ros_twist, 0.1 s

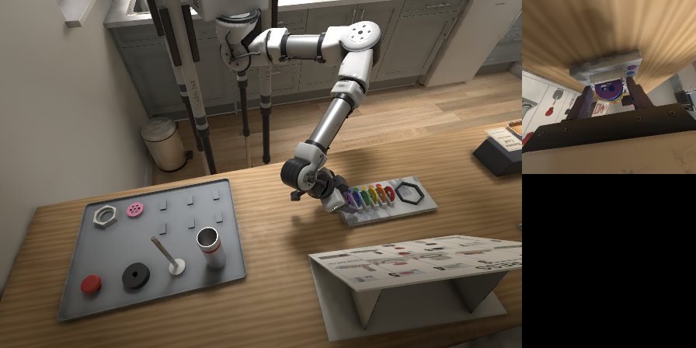R 748 87 934, 20 70 -69, -96 28 0, 60. Base. Camera 979 -298 1533, -56 27 -78, 45 89 -1

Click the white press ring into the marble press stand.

twist: {linear: {x: -0.019, y: -0.057, z: 0.061}, angular: {x: 0.00, y: 0.00, z: 0.00}}
gripper: {position: 0.060}
cmd_vel: {linear: {x: 0.000, y: 0.000}, angular: {z: 0.00}}
